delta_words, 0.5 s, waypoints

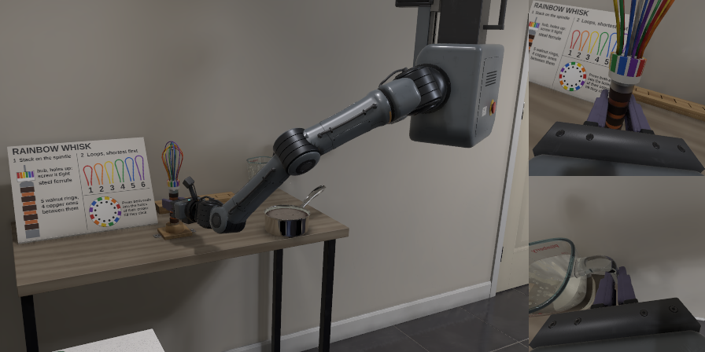R 73 532 2037, -54 57 61, 74 -1 67, 10. L -282 517 1563, -66 8 75, 75 1 66, 31. Base. Camera 617, 0 26 96, 100 -2 0

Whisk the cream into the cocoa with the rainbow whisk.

R up 2 tipleft 1 close 10 L right 7 up 52 away 7 tipaway 2 cw 1 tipright 5 close 31
